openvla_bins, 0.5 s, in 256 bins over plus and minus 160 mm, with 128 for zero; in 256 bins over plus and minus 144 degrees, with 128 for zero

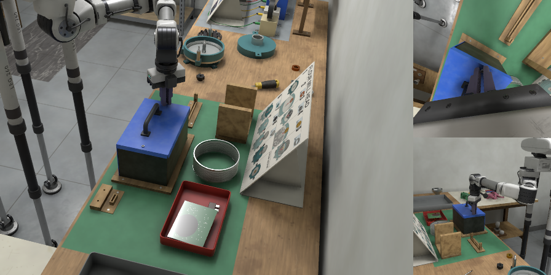R -132 -119 1398, -7 77 64, 87 -26 41, 8. Base. Camera 967, 7 -77 -64

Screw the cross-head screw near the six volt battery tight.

128 128 128 128 128 128 54 128 128 128
